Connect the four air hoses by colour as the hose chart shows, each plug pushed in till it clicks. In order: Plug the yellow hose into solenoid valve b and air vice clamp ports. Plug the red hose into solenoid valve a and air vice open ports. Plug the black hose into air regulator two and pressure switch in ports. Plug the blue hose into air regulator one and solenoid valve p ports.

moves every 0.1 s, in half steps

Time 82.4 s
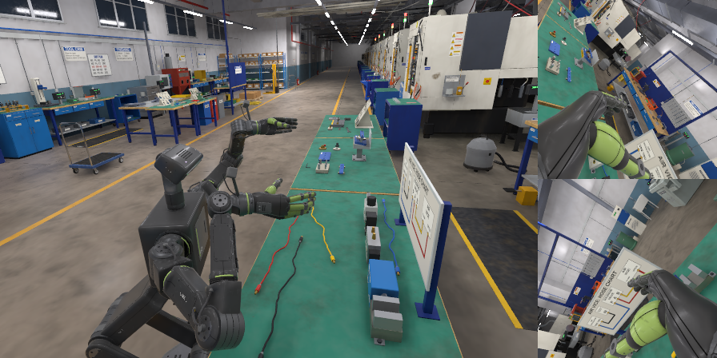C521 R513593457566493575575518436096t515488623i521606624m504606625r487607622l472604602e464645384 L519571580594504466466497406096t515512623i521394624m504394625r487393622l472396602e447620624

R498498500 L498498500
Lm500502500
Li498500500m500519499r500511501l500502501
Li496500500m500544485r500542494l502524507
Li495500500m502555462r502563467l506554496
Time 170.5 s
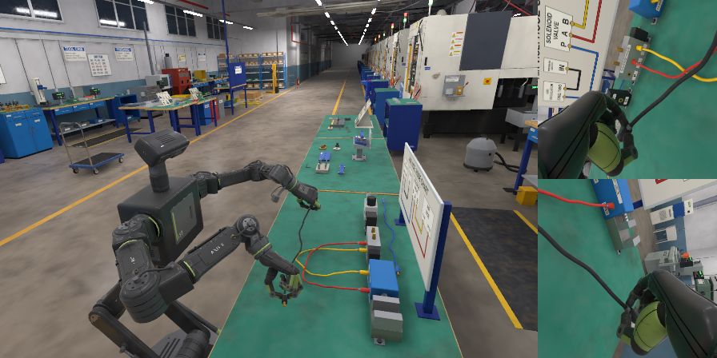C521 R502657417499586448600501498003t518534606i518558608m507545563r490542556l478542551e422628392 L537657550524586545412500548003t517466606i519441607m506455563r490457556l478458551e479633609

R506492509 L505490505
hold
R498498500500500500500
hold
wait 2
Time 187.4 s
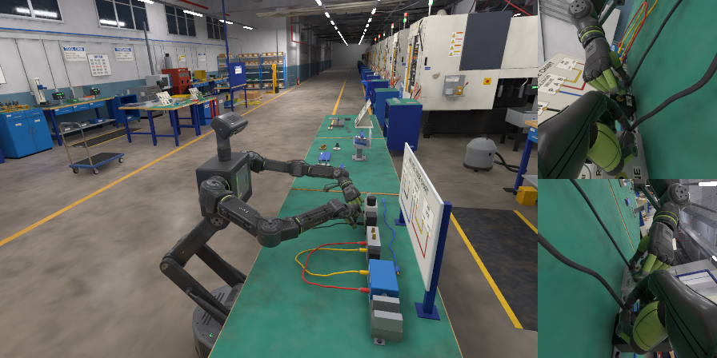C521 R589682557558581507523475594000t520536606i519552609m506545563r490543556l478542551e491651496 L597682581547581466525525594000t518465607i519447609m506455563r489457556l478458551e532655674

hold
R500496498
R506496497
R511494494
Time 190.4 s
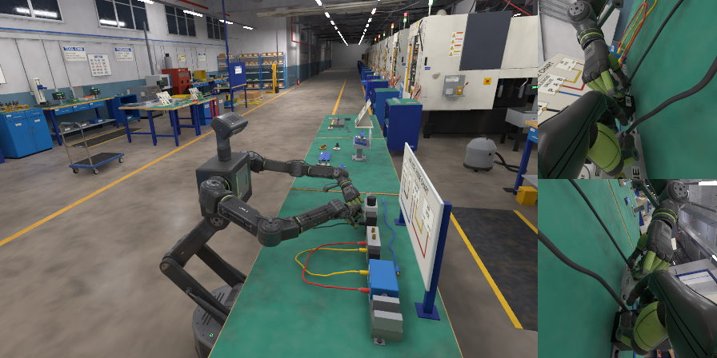C521 R590681556558581507523475594009t518530606i518564607m506544570r490541563l479539558e492650496 L597682581547581466525525594009t517470606i518436607m507457571r490459563l478460556e532655674

Rt499496501i499504500m500499504l500500502 L498498500t500504501i500497501m500500504r500500502l500500502
Rt500499501m500500502 Lt500501500
Ri500499500 Lr500500502
R498498502 Ll501500502
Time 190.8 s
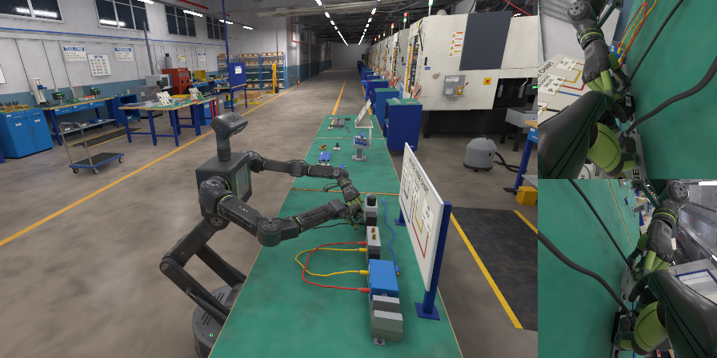C521 R590681556558581507523475594015t517526607i517568607m506543574r490540566l478539560e492650496 L597682581547581466525525594015t517474607i518432608m507457574r490459565l478460558e532655674

Lr500501501
R498496502
R496494501 L498494502l500501501
R492488501 L494488503
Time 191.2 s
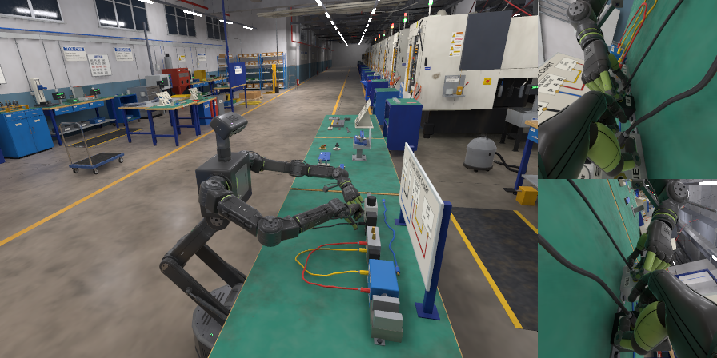C521 R590681557558581507523475594014t517526607i517568608m506544574r490540566l478539560e492650496 L597682582547581466525525594015t517474607i518433608m507457575r490460566l479461559e532655674

R486480501 L487480506
R476464502 L476466511
R464448505 L466450512502500500500
R454436506e482462471 L458434516e496464533
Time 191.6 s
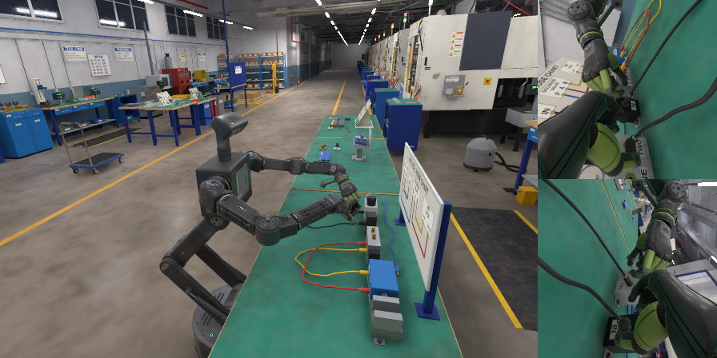C521 R587676557558581507523475594014t517526607i517568608m506544574r490540566l478539560e490647492 L594677583547581466524525594015t517474607i518433608m507457575r490460566l478461560e531652679

R448430504500502500500e478456469 L451428519500498500500e495460538
R446434492500508502500e471460467 L453434529502492502500
R443444476499514504500e465462464 L459446540504486501500
R445458453497522505500e454462458 L469458554505480503500
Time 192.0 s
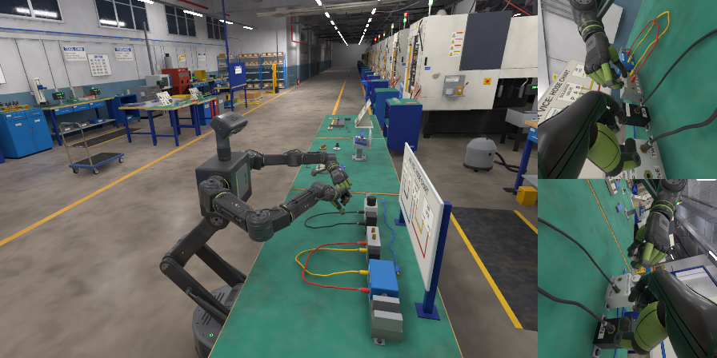C521 R574660555558582503529476593014t517526607i517568608m506544574r490540566l478539560e483637484 L583661590549582471519523596015t517474607i518433608m507457575r490460566l478461560e528643689

R445472435495528507500e447470457 L478472565507474505500
R445478425493530507500 L483476572507468503500
R447482420493532507500 L486480576509466502500
R446484418493534507500 L486482578509466504500
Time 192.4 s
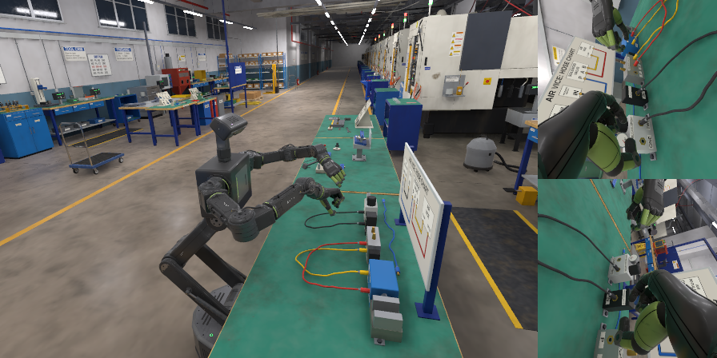C521 R561656538552584487551482584014t517526607i517568608m506544574r490540566l478539560e470632475 L579656607552584487496518598015t517474607i518433608m507457575r490460566l478461560e521638701

R448484418493534507500 L488482578509468504500e465476543
R448484418493534507500 L488482578509468502500
R446484418494532509500 L488482578509466502500
R446482418493532507500 L488482578509466504500
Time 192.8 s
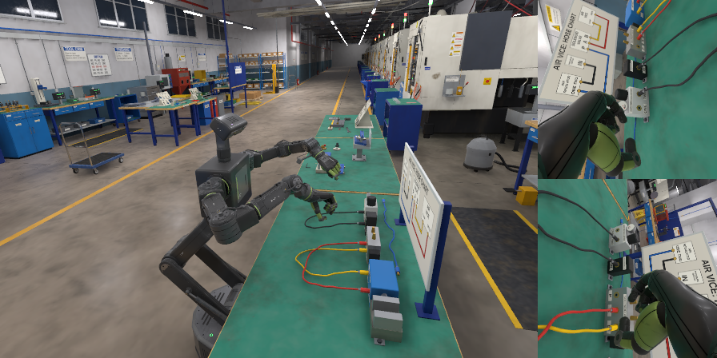C521 R550653520542586471571489569014t517526607i517568608m506544574r490540566l478539560e456629470 L577653625551586505470511595015t517474607i518433608m507457575r490460566l478461560e513634709

R448484418493534507500e446486486 L488482578509466504500
R448484418493534507500e449486489 L488482576509466504500
R450484418493532507500e451494491 L488482576509468502500
R454488427495530507500e458498494 L488486569509470502500
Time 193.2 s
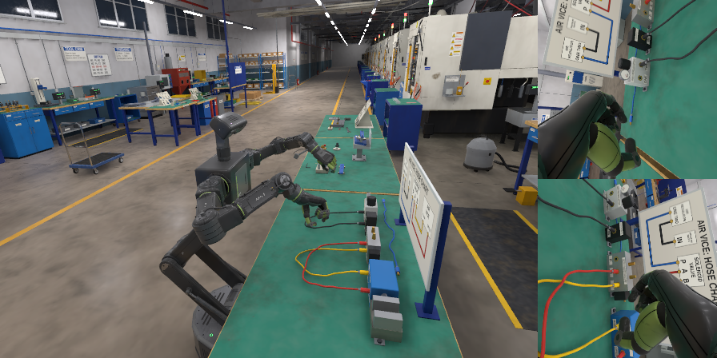C521 R538650501529586458587495549014t517526607i517568608m506544574r490540566l478539560e444627467 L574649642545586523447505585015t517474607i518433608m507457575r490460566l478461560e506631715

R460486440495526507500 L491486559509474502500
R472490456495518505500 L494490542506482501500
R483494473496512503500 L497494525502490502500
R492496487 L498496513
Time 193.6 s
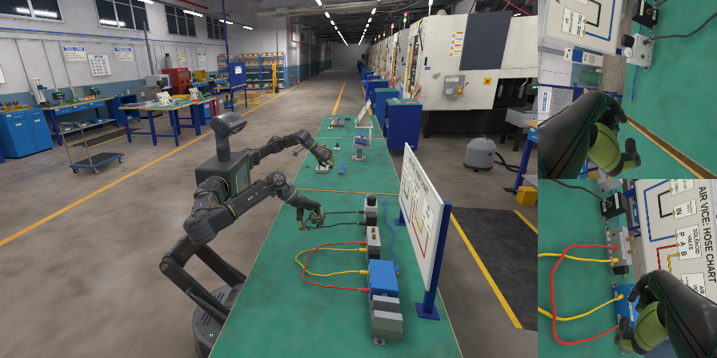C521 R531648490519586452593500536014t517526607i517568608m506544574r490540566l478539560e438627466 L573648652540586533436501576015t517474607i518433608m507457575r490460566l478461560e503630717

hold
L498498500502498500500
hold
L498498498500500500500
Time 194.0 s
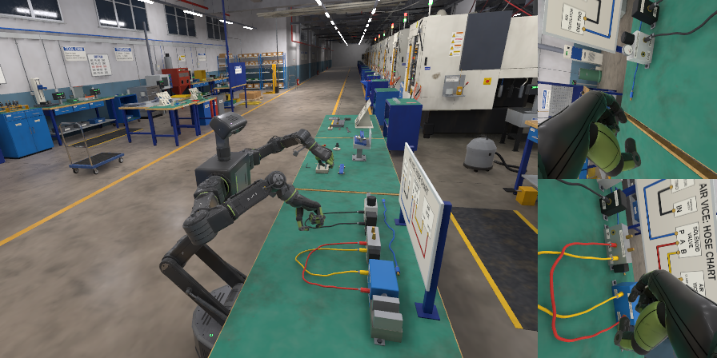C521 R531648490518586452593500536014t517526607i517568608m506544574r490540566l478539560e438627466 L573647653539586534435500576015t517474607i518433608m507457575r490460566l478461560e503630717

B500500499
B500501491
B500504475
B499507458
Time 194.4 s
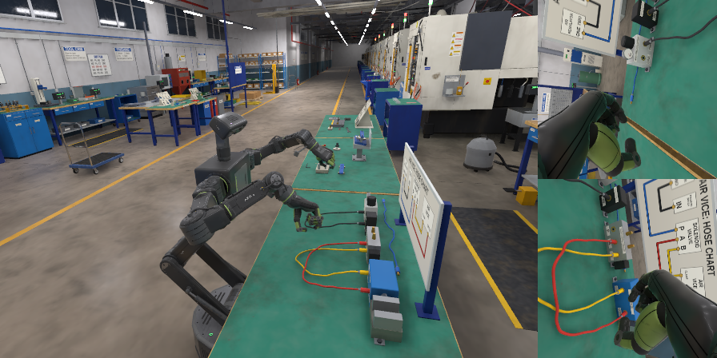C521 R527648487517586451595500532014t517526607i517568608m506544574r490540566l478539560e434627467 L574647649540586532437500578015t517474607i518433608m507457575r490460566l478461560e507630716

B499509446
B500510438
B500511435
B499511437
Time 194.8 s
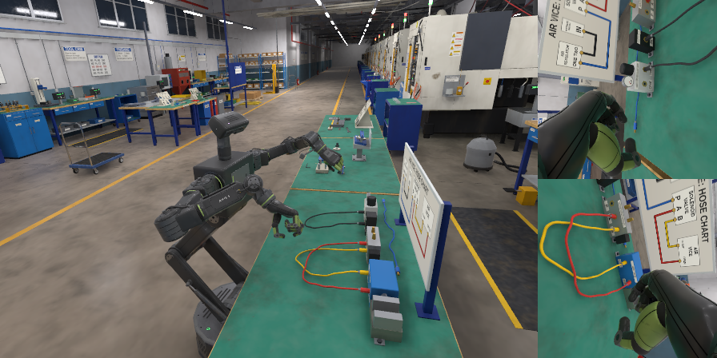C521 R506648477508586449599500515014t517526607i517568608m506544574r490540566l478539560e411627474 L582647627545586524453500588015t517474607i518433608m507457575r490460566l478461560e528630705

B499509446
B500506458
B500504474
hold
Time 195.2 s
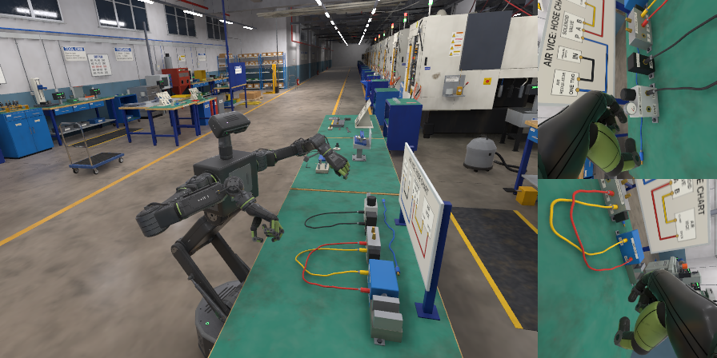C521 R490648472501586448600500502014t517526607i517568608m506544574r490540566l478539560e395627481 L585647611548586518465500594015t517474607i518433608m507457575r490460566l478461560e542630695

hold
hold
hold
L505498503498496500500
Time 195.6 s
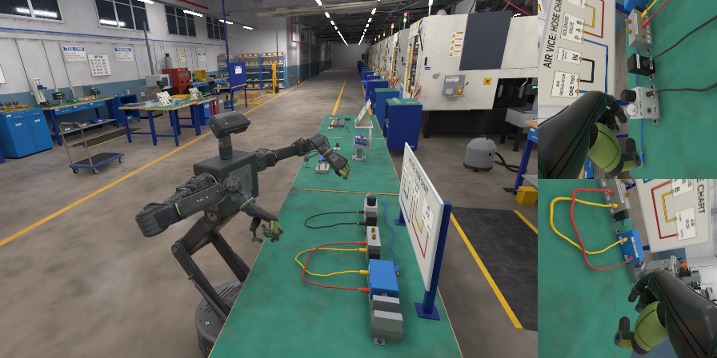C521 R490648472501586448600500501014t517526607i517568608m506544574r490540566l478539560e395627481 L585647611548586518465500594015t517474607i518433608m507457575r490460566l478461560e542630695

L514498508496492503500
L527498513495484505500
L538498517493476507500
L548498519491472508500
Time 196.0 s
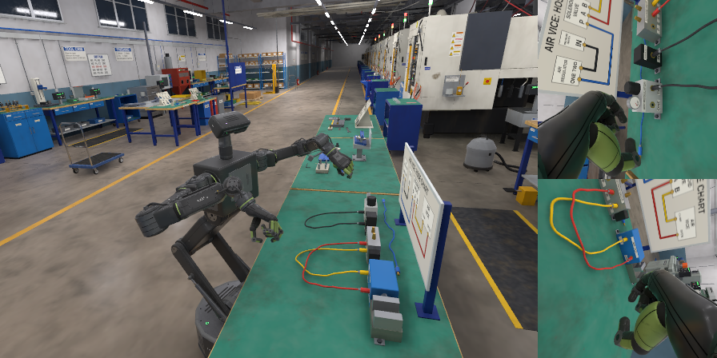C521 R490648472501586448600500502014t517526607i517568608m506544574r490540566l478539560e395627481 L589647613544588520456502590015t517474607i518433608m507457575r490460566l478461560e542630694

L555498522489470508500
L555498524490468510500
L555496524490466510500
L555496524489466508500
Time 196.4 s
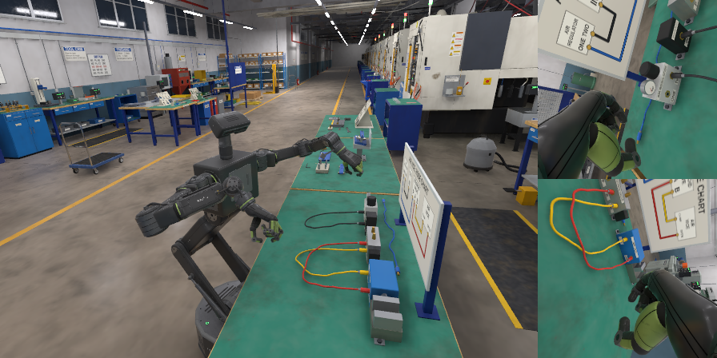C521 R490648472501586448600500502014t517526607i517568608m506544574r490540566l478539560e395627481 L601648618532592522436504577015t517474607i518433608m507457575r490460566l478461560e544630691

L555498524489466508500
L556498526490466510500
L556496526490468510500
L556496526489468508500
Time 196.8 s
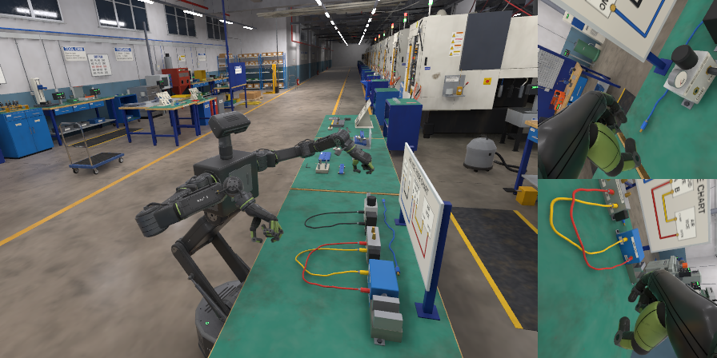C521 R490648472501586448600500502014t517526607i517568608m506544574r490540566l478539560e395627481 L613648623518596521418503557015t517474607i518433608m507457575r490460566l478461560e547630686

L555498524489468508500
L553504523489470508500e511490473
L552510519491472506500
L551524511494480503500
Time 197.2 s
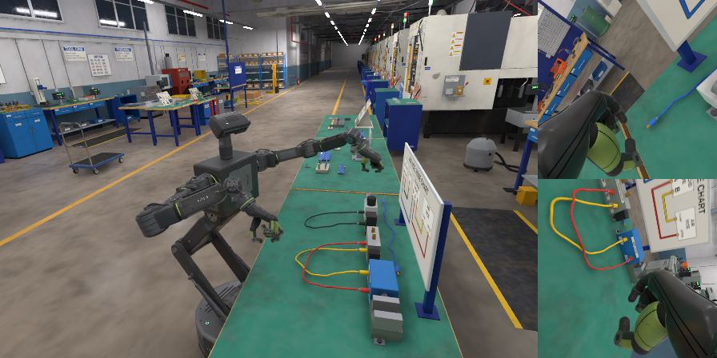C521 R490648472501586448600500502014t517526607i517568608m506544574r490540566l478539560e395627481 L627649628506599515406501533015t517474607i518433608m507457575r490460566l478461560e551628679

L547540501496488503500
L546556496
L543562492500498500500
L539560491
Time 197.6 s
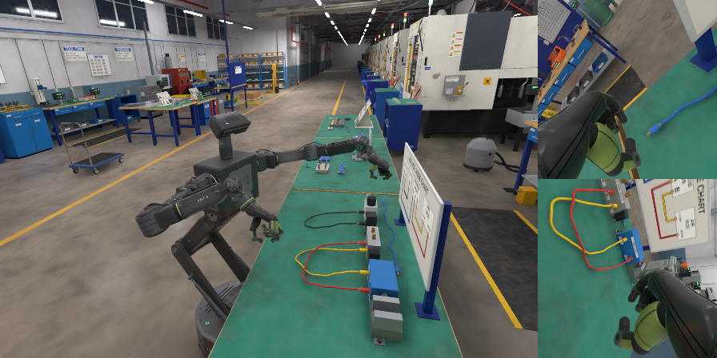C521 R490648472501586448600500502014t517526607i517568608m506544574r490540566l478539560e395627481 L636659628503599514404499528015t517474607i518433608m507457575r490460566l478461560e553631672

L533552490
L523536494
L512520498
L504508499
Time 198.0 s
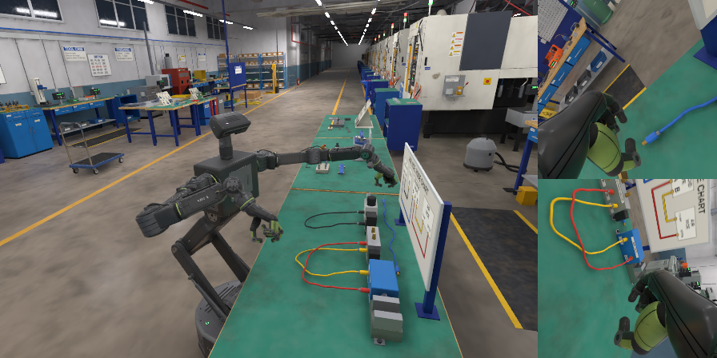C521 R490648472501586448600500502014t517526607i517568608m506544574r490540566l478539560e395627481 L643670626503599514404499528015t517474607i518433608m507457575r490460566l478461560e555634666

hold
hold
hold
hold
L498512500
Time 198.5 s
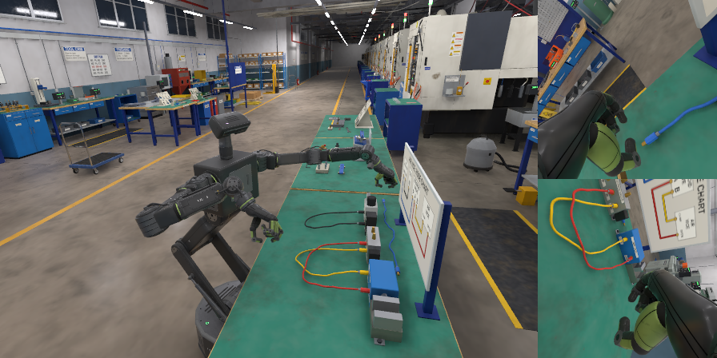C521 R490648472501586448600500502014t517526607i517568608m506544574r490540566l478539560e395627481 L644671626503599514404499528015t517474607i518433608m507457575r490460566l478461560e555635666

L498530500
L498550500500498498500
L498564500500496498500
L498566500
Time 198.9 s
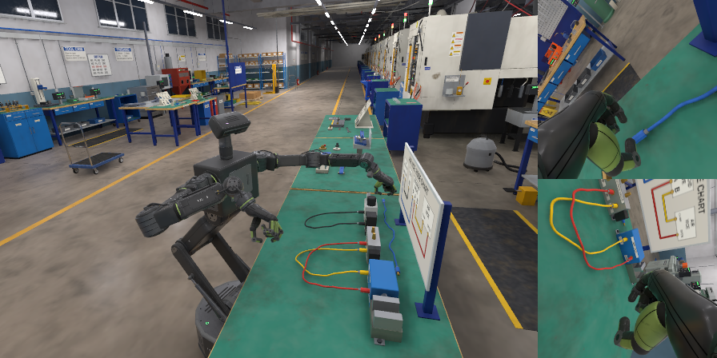C521 R490648472501586448600500502014t517526607i517568608m506544574r490540566l478539560e395627481 L644683626504599514403500526015t517474607i518433608m507457575r490460566l478461560e554639667

L498558500
L498542500
L498530500
L498518500e500500498
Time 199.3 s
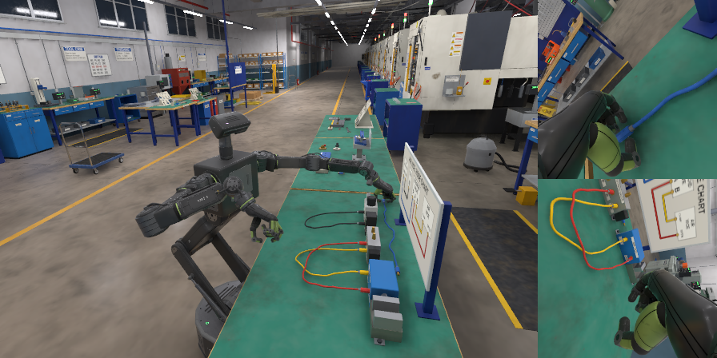C521 R490648472501586448600500502014t517526607i517568608m506544574r490540566l478539560e395627481 L644692626504599514403500526015t517474607i518433608m507457575r490460566l478461560e554644667

L496512501
Li499500500
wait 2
Li500499501
Lt500495500i500504501
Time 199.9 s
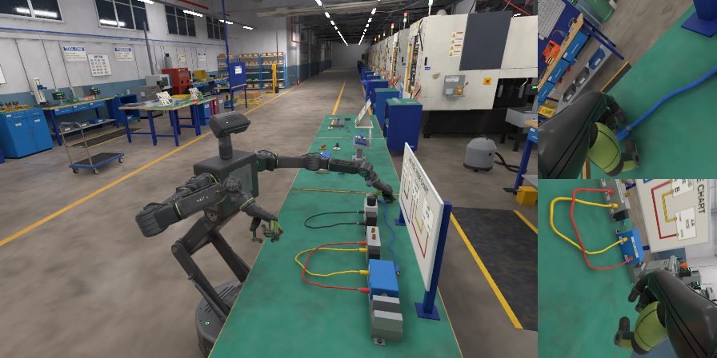C521 R490648472501586448600500501014t517526607i517568608m506544574r490540566l478539560e395627481 L644693626504599514403501526014t517474607i517433607m507457575r490460566l478461560e554643667

L498502502
L498500502i500505501
Lt500498500i500505501
Li500505500
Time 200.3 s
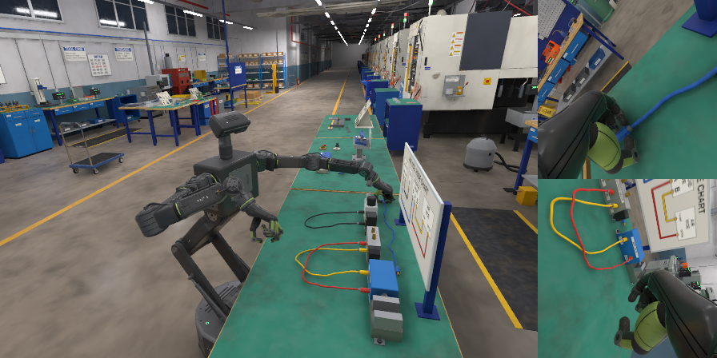C521 R490648472501586448600500502014t517526607i517568608m506544574r490540566l478539560e395627481 L644693626504599514403501526006t517469607i518439608m507457575r490460566l478461560e554643667

Lt500498500i500505500
Lt500497500i500505500
Lt501498498i501503499m500500499
Lt502490494i502509494m500500497r500500498l501499498
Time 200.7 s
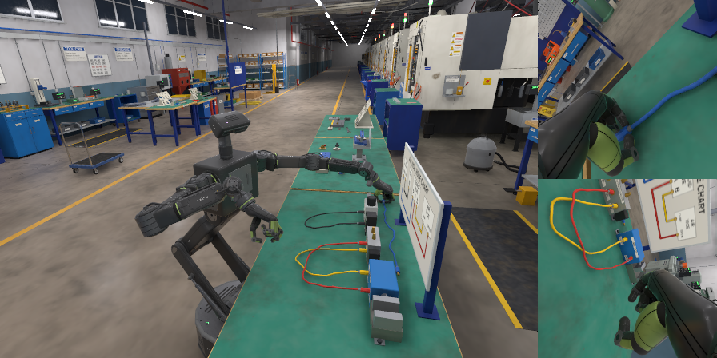C521 R490648472501586448600500502014t517526607i517568608m506544574r490540566l478539560e395627481 L644693626504599514403500526004t518468606i519442607m507457574r490460566l478461560e554643667

Lt502482489i503516489r500500497
Lt502481489i503517489m500500497r500500497l501500497
Lt502481490i503518490m500500497r500500497l501500497
Lm500500497r500500497
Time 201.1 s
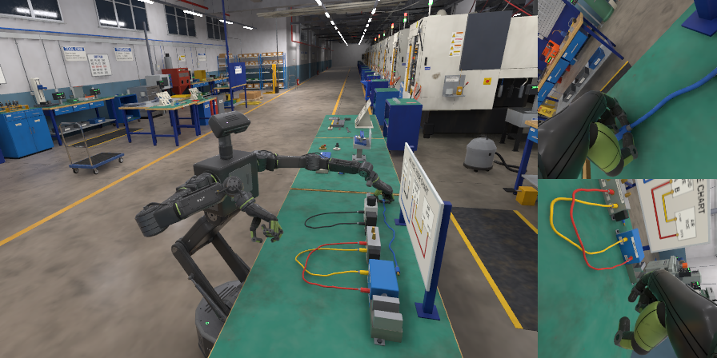C521 R490648472501586448600500502014t517526607i517568608m506544574r490540566l478539560e395627481 L644693626504599514403500526001t517466605i520443606m507456570r490460563l479461556e554643667

L498496500i503518489m500500497r500500497l500500498
L498494502m500500497r500500497l500500498
L498486502
L498474502t503483490i504517489m500500497r500499497l500499498
